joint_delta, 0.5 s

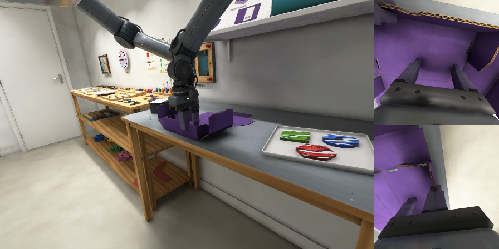R joints 68 15 -119 94 -56 -25 79, 328 -61 848, 1 0 -100, -100 1 -1, 3. L joints 53 7 -94 63 -64 -29 139, 417 19 816, 0 0 -100, 3 100 0, 76. Torso joints 663. Base. Camera -108 -612 1083, 60 74 -31, 76 -65 -9

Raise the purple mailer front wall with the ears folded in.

R493497498488505503496499 L578486418504508588202500 B500500500
